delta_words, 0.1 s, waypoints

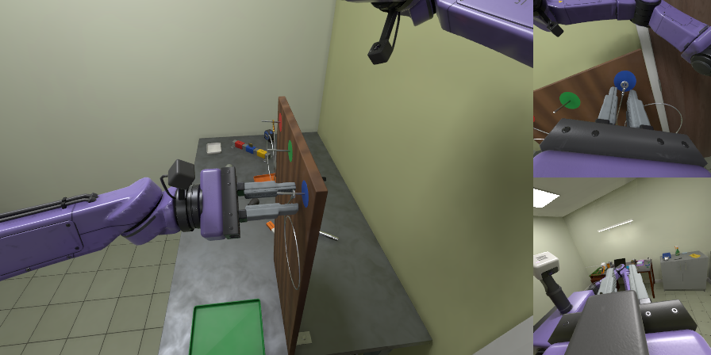R 49 -11 373, -90 -12 -41, -43 8 90, 26. L 31 256 268, 99 -1 11, 9 52 -85, 20. Base. Camera 787, 0 63 78, 100 0 0

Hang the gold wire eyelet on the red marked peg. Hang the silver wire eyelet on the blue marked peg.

R right 0 tipaway 0 L right 0 B500500500
